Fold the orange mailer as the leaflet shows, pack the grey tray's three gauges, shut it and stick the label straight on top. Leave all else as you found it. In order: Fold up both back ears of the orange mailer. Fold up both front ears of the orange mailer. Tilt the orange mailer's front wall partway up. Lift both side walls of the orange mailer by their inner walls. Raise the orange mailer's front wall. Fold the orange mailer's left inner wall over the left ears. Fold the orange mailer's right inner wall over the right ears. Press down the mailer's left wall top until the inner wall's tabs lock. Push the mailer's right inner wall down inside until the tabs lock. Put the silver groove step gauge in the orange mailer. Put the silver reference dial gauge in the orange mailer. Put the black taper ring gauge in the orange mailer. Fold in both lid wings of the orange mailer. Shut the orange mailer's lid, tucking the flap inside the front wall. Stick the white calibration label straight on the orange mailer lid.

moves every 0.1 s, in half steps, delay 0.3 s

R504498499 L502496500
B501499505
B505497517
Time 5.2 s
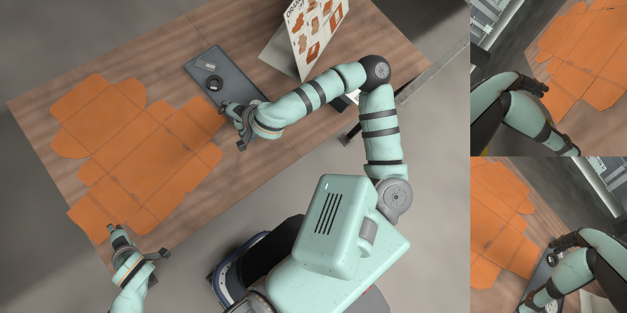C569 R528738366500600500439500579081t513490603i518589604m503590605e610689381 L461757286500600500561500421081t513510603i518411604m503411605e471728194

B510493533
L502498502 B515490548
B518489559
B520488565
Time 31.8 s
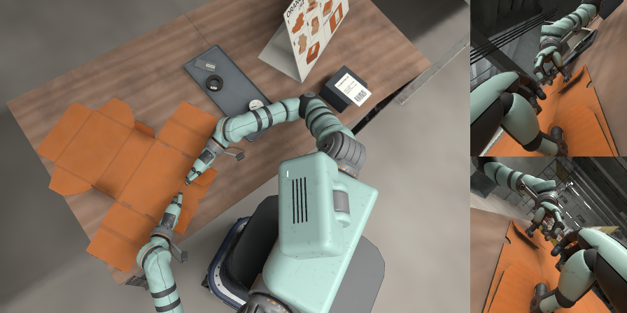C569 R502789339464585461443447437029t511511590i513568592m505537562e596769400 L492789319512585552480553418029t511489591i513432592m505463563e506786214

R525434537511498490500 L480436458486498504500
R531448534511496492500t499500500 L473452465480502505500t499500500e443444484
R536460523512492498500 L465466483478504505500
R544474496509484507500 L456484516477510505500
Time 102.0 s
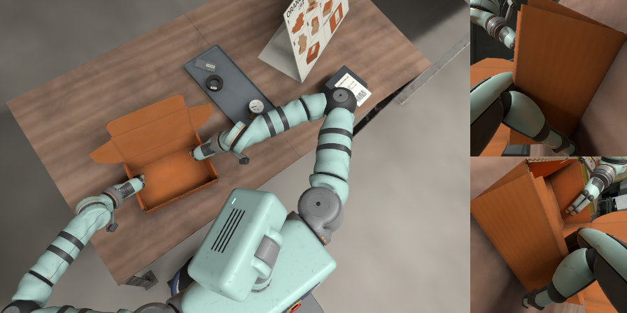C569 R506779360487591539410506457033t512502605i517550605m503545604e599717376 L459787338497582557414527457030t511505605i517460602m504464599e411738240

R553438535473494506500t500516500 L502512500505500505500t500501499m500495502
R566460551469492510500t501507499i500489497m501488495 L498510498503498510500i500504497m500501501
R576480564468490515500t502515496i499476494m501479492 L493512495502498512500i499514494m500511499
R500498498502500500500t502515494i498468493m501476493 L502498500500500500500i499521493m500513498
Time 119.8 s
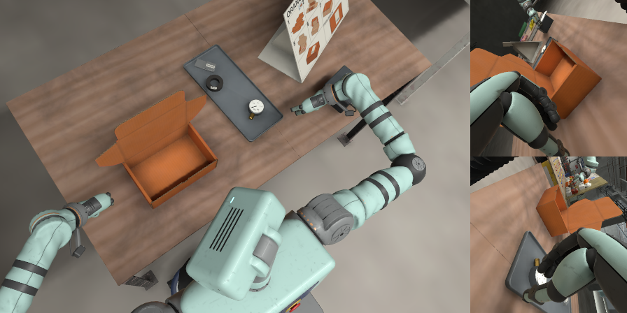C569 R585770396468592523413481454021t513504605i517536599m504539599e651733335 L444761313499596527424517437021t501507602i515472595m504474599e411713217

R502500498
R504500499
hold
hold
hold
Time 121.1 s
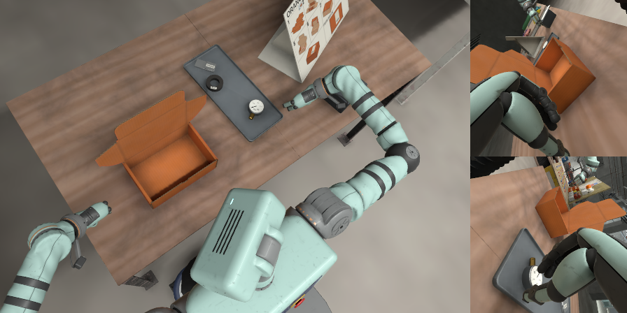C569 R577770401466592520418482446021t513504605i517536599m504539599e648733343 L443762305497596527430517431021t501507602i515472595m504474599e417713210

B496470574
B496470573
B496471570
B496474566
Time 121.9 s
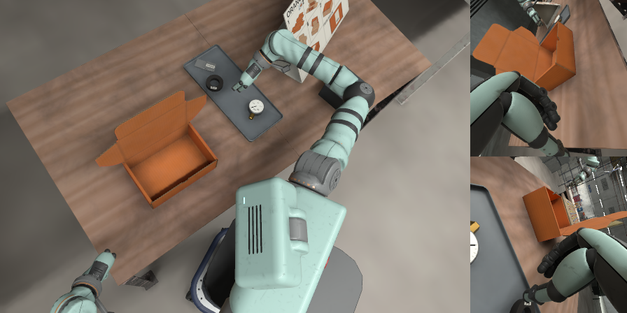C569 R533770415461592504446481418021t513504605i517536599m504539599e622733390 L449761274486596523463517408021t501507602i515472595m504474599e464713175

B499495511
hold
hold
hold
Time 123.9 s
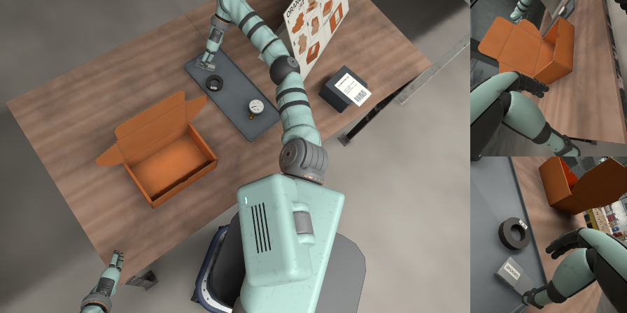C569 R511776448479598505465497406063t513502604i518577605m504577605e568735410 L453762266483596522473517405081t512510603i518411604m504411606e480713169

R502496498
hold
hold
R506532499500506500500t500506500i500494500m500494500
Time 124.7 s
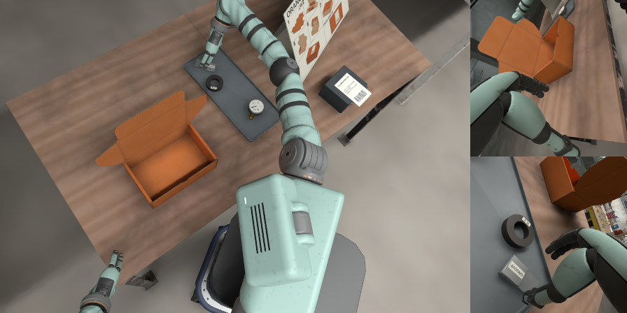C569 R511781448480598506462497408058t513504604i517574605m504575605e568737410 L452762266484596522473517405081t512510603i518411604m504411606e480714169

Rt500510500i500490500m500490500
Rt500508500i500495500m500501500
Rt501504499i500498499m500499499
Rt502513497i500492498m500495498
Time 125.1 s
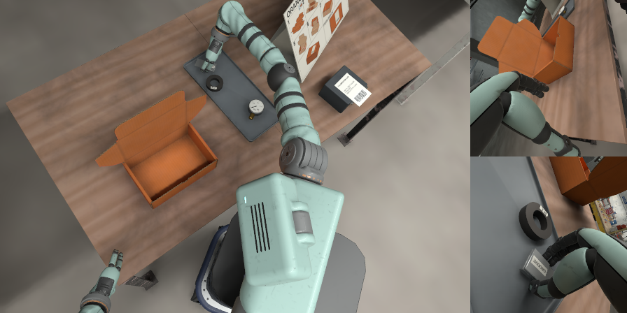C569 R512791448480598506460497408031t512516605i518559605m504561606e567742408 L453762267484596522473517405081t512510603i518411604m504411606e480714169

Rt502521493i500486495m500491496
Rt502523493i499485495m500491497
Rt502524493i499483495m500489497
Rt502524493
R502492498m501491498
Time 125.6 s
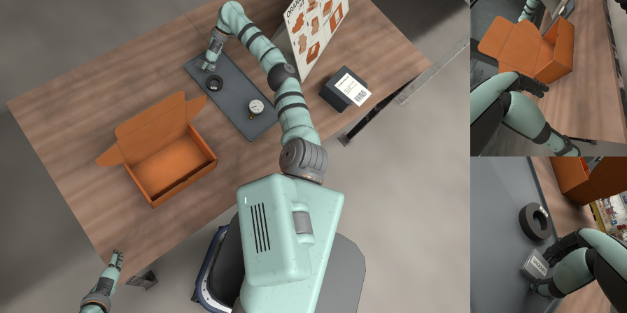C569 R512791448480598506460497408029t513518604i518558605m503560605e567742408 L453762266484596522473517405081t512510603i518411604m504411606e480714169

R502466500
R503440495502502500500
R513444474502508500500
R527462446500516500500
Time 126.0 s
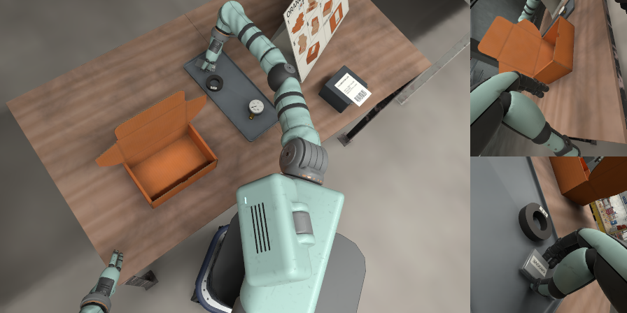C569 R512790448480598506460497408027t512518604i518558605m503558605e568742408 L453762266484596522473517405081t512510603i518411604m504411606e480714169

R538482422498522500500
R543496405498526500500
R544502399498526500500
R544504397498526500500
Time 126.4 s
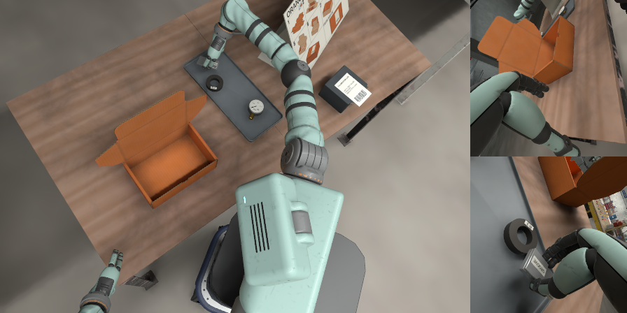C569 R514781443481598508454499411027t512518604i518557605m503558605e581738409 L452762267484596522473517405081t512510603i518411604m504411606e480713169

R544504399498528500500t504522493i499481494
R545502401498528500500
R547502401498528502500t505520494i499481494
R547502401498528502500t504519494i499482494
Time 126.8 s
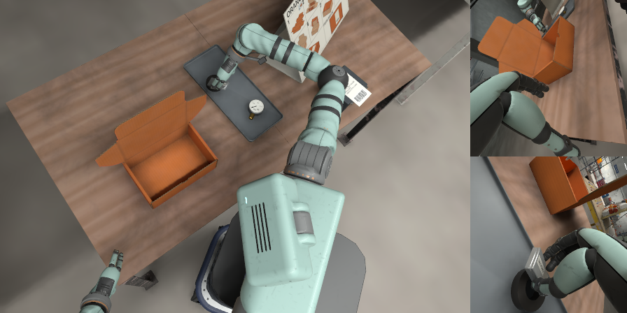C569 R523781422483598512438499422022t511520604i518559606m504550603e607735403 L453762266484596522473517405081t512510603i518411604m504411606e480714169

R545502401498528500500t503518495i499483495
R542504407498526498500t503517495m500501500
R526500444498516500500
R509498481
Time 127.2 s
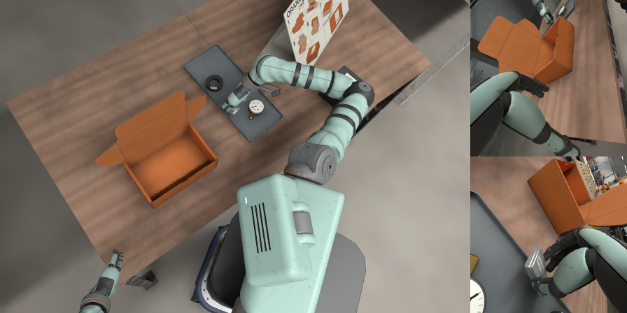C569 R533782401485598516422498437022t512520604i518560606m504550603e626736392 L453762266484596522473517405081t512510603i518411604m504411606e480714169

hold
hold
Rt503519494i500481494m500499500
hold
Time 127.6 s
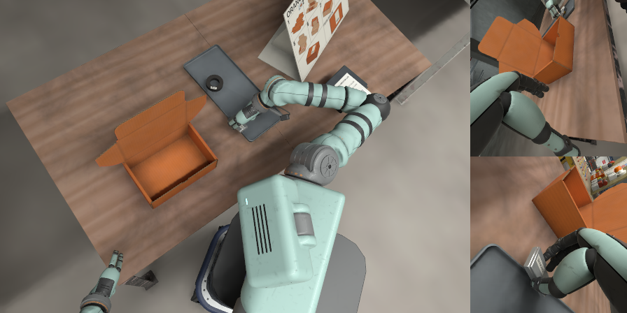C569 R539783388487598517415498448023t512520604i517560606m504551603e634736384 L453762266484596522473517405081t512510603i518411604m504411606e480714169

hold
R504496499
hold
R502496500
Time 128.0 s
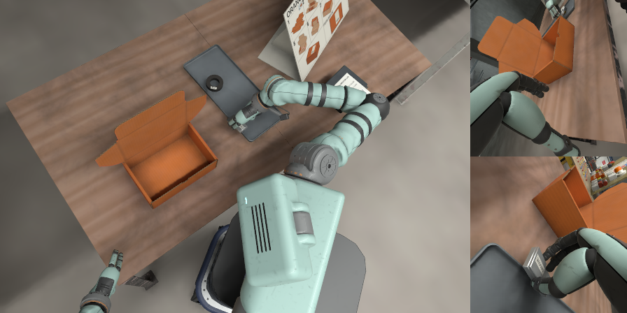C569 R538783389487598516415498447022t512520604i518560606m504550603e634736384 L453762266484596522473517405081t512510603i518411604m504411606e480714169

Rt503517495m500501500
hold
R502492500 L502492498
R502480500e501474506 L502480498e502500500
R502464498t504520494i498481494m500499500e501452510 L504464497500500502500e506496497
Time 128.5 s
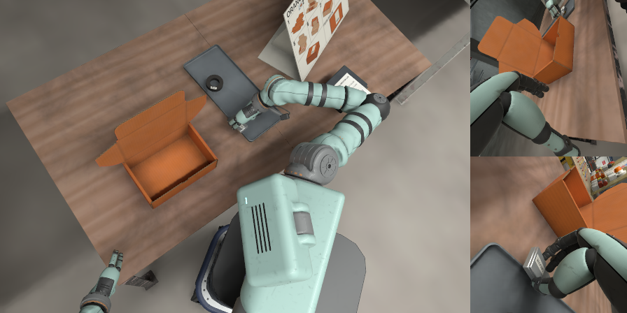C569 R539783389487598516415498447022t512520604i519560606m504550603e634736384 L453762266484596522473517405081t512510603i518411604m504411606e480714169

R504450497502500502500e502444512 L506450497e506488499
R504448497i498480494e501450510 L504450497e504486501
R502454498e499454510 L500456500e505482503
R500456500e499452510 L500458500e505478503
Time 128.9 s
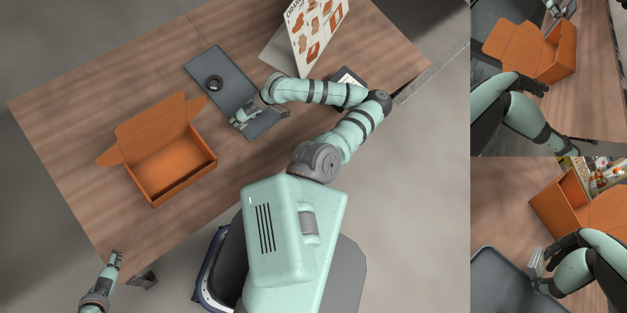C569 R539779389487598516415498447022t512520604i519560606m504551603e634731385 L452757266483596522473517405081t512510603i518411604m504411606e481713169

R502458500i500480494e499452510 L502460498e506478503
R502456500e499452508 L502460498e506478503
R502454498t503519495i500481494e497450510 L502456498e505476505
R502456498e497454508 L502458500e505476505
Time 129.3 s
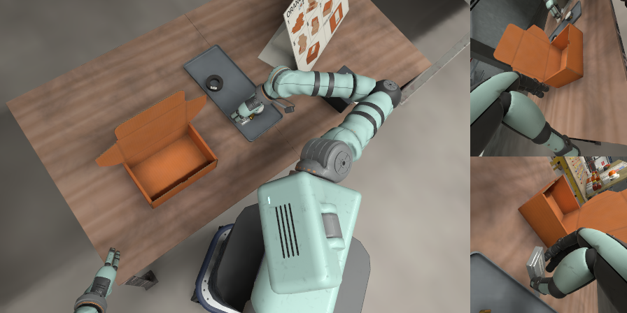C569 R539769389487598517415498447022t513520604i517560606m504550603e635720386 L453747266483596522473517405081t512510603i518411604m504411606e482708169

R502458498e497454508 L500462500e505478505
R500462500t502517495i499482494m500501500e495454509 L500464500e505480505
R502474500500500498500e495462509 L500476498e505486505
R502486498i499483495e495478507 L500488498500500498500e503500506
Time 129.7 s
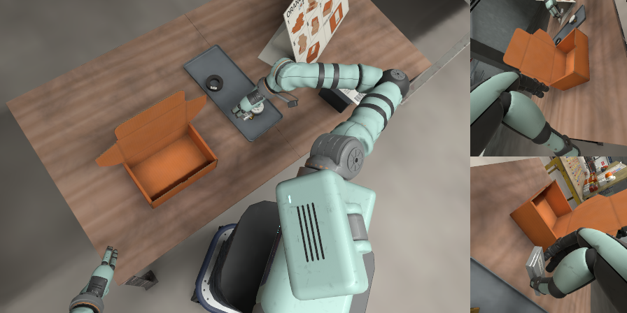C569 R539760389487598517415498447022t513520604i518560606m504550603e635710388 L453738266483596522473517405081t512510603i518411604m504411606e483703170

Rt503519494i499482494
Rt503521494i499481494m500499500
Ri499480494
hold
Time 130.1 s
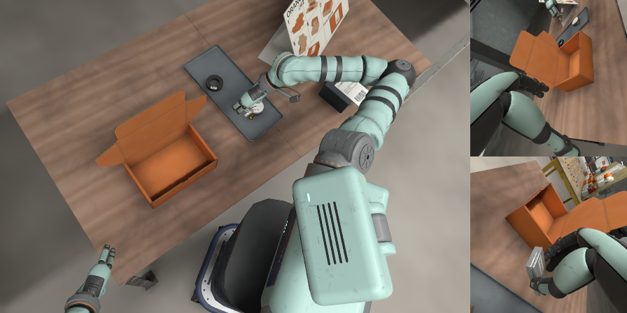C569 R539755389488598517415498447023t513520604i518559606m504551603e634702389 L453733266484596522473517405081t512510603i518411604m504411606e484700171

R499496496
R473500478
R441506456502502502500t503519494i500481494m500501500
R424510446503502504500e422500547
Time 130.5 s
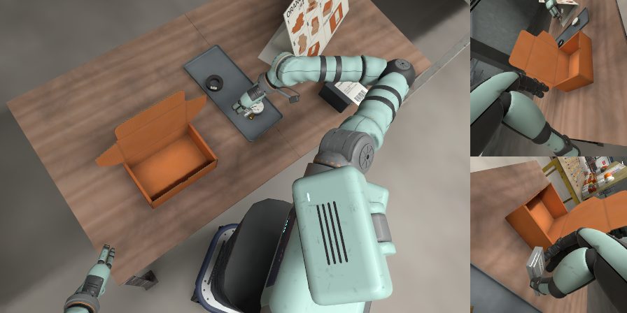C569 R539755389488598517415498447022t513520604i517560606m504550603e634702389 L452734266484596522473517405081t512510603i518411604m504411606e484701171

R422508444503502504500t502518495i499482494e417526540 L500498498
R423508444503502504500e415550530
R425508442503502506500e416572518
R425508442505502505500t503519495i500481494e412590504
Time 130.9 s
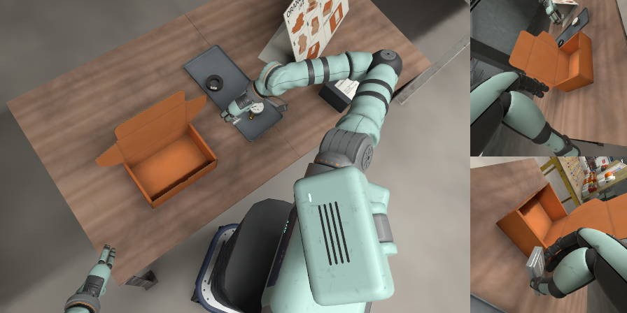C569 R528758381487598518415498448022t513520604i518560606m504550603e623701397 L453734266484596521473517405081t512510603i518411604m504411606e484701171

R423508442507500507500t503520494i500480494m500499500
R423508440509500509500
R423508440509500509500
R425508440512500510500
